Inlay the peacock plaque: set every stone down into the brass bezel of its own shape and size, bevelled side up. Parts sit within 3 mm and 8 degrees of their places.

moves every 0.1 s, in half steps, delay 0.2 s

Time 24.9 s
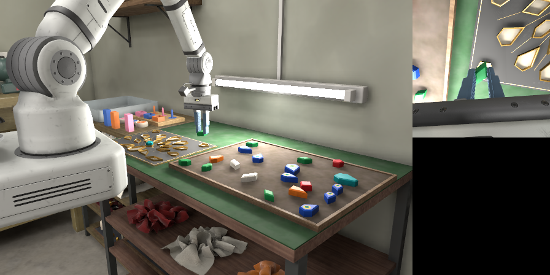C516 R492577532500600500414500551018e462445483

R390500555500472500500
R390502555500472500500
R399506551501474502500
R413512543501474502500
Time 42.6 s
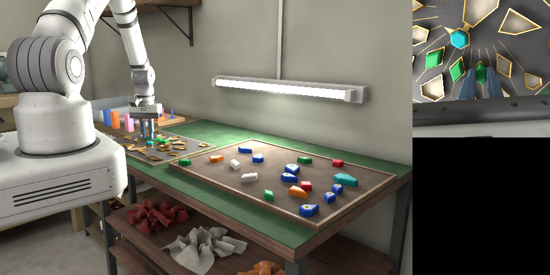C516 R444588555500600500402500519017e434454501

hold
hold
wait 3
R500500500
R500496500
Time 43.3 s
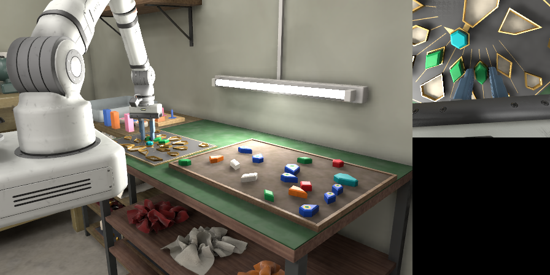C516 R444588555500600500402500519026e434454501

R500486500
R503472493500504500500
R507460483500514500500
R518456466500526500500
R530460448500536500500
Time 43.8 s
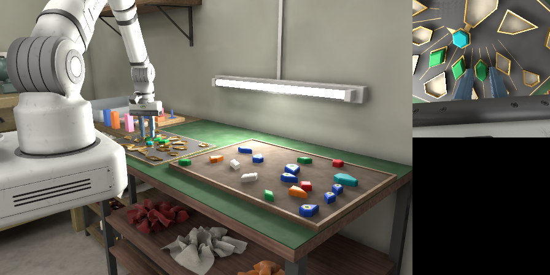C516 R444584554500600500402500520026e434452500

R536472433500540500506
R541484425500542500500
R541492423500542500500
R541496423500542500500
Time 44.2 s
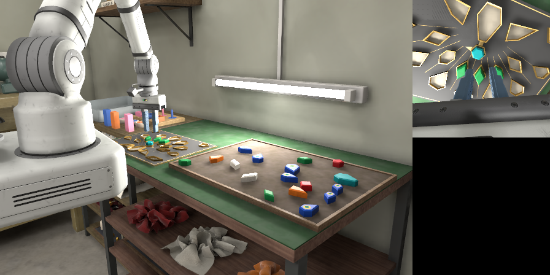C516 R450577543500600500410500543027e437444492

R540500421499542498500
R541500423499542498500
R541500423500542500500
R543500422500542500500
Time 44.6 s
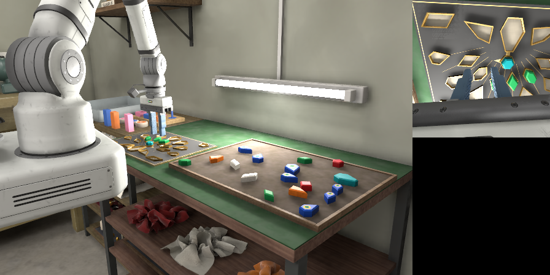C516 R458577528500600500427500568032e442438485

R542500420500542500500
R541500423498542501500
R541500423498542501500
R541500423499540498500
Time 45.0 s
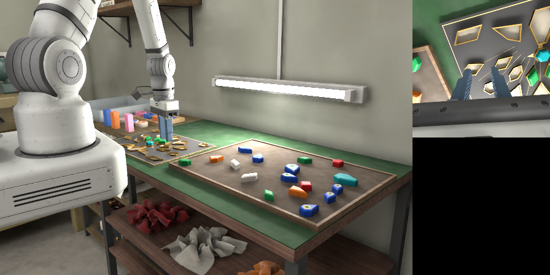C516 R466577512500600501449500586032e448434478

R542502420499540498500
R543502422500542500500
R540506428500542500500
R534508437500542500500
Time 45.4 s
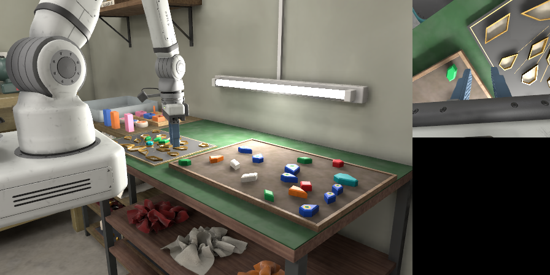C516 R474577496500600500476500597032e454432471

R523512452499536498500
R514514471500530500500
R506512488500518500500
R503506498
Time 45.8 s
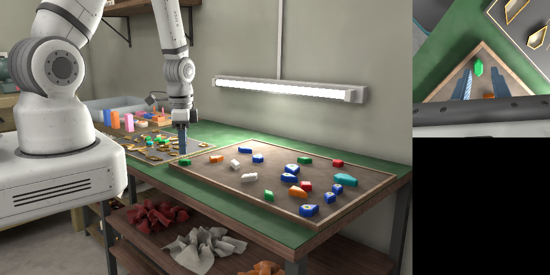C516 R480579485500600500503500600032e461431465

hold
R500500500
hold
hold
hold
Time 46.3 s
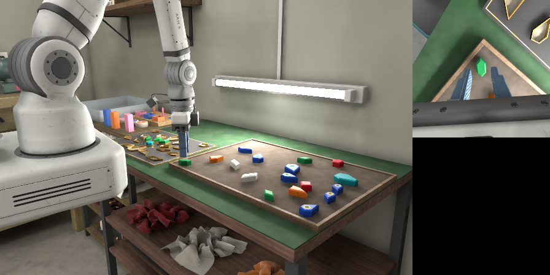C516 R481580484500600500508500600032e463432465

R499514498498500501500
R499528498
R500534500
R500524500
R499512498
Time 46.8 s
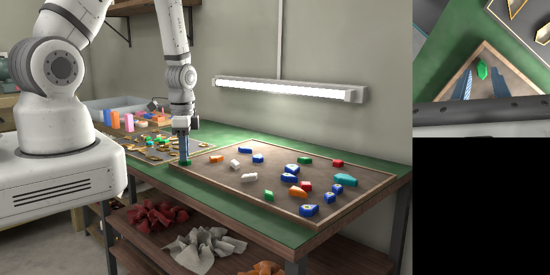C516 R481584484499600500508501600032e465434467

hold
R500502500
R500500500500500500477
hold
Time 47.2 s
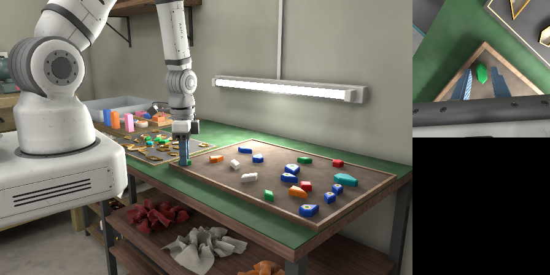C516 R481586484500600500508500600032e467437469

hold
hold
hold
hold
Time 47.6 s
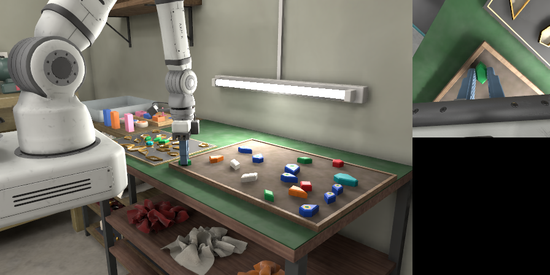C516 R481586484500600500508500600018e467437469

R500498500
R500486500
R498472504
R490460524500498500500
R479458551500496500500
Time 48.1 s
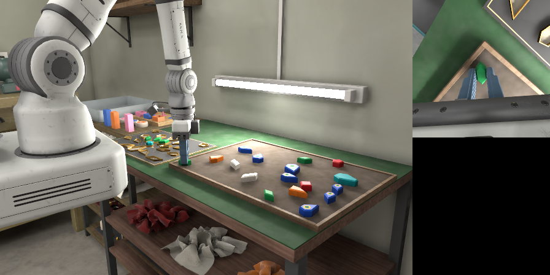C516 R481585484500600500508500600017e466436469

R469466582500492500500
R461478602500492500500
R458490615500490500500
R454496617500490500500
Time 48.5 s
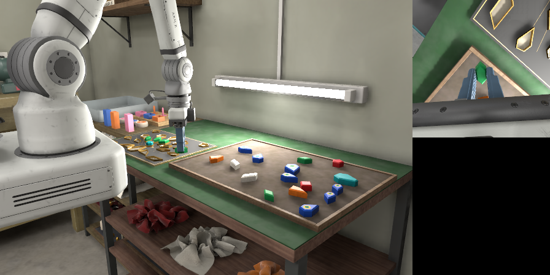C516 R477578493500600499506501600017e458432469

R454500617501490502500
R457504613503492501500
R462512599503492501500
R469516582502492499500
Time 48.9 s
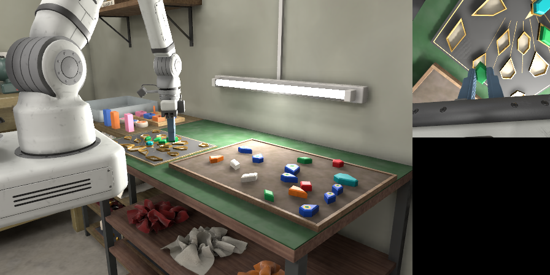C516 R469577516500600499499501600017e450435479

R482522554500494500500
R489524530501494502500
hold
R499504503
